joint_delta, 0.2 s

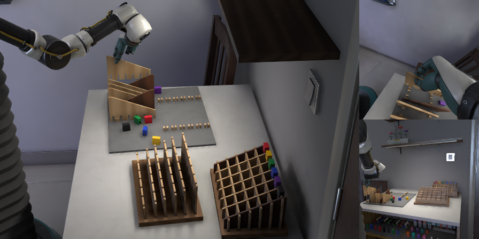R joints 44 5 61 48 -94 -38, 574 -128 158, -28 28 -92, 63 77 5, 0, tips 15 40 124, 23 54 125, 7 55 125, -10 42 56, -22 42 51. Torso joints 442. Base. Camera -529 -1689 1067, 57 63 -53, 74 -68 -1

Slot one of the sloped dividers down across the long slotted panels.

R476526615517468599501t502516494i498493497m499492496r499502499l500500500 B500500500
